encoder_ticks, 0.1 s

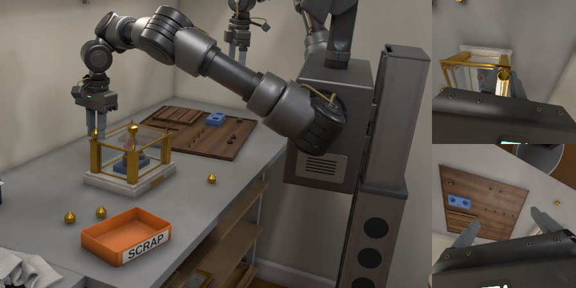R joints 156 41 -119 128 -75 48 143, 366 -286 1083, 0 1 -100, -46 89 0, 110. L joints 117 5 -126 62 -73 39 35, 640 155 945, 0 0 -100, 95 -33 0, 25. Torso joints 604. Base. Camera 46 1338 1423, 20 -91 -35, -97 -25 8
3823,2514,689,3503,1195,2593,3676,110,3379,2104,614,2748,1212,2494,2444,25,604,0,0,2048

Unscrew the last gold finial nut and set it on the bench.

3822,2513,690,3504,1196,2593,3677,110,3377,2108,618,2750,1209,2487,2748,17,604,0,0,2048
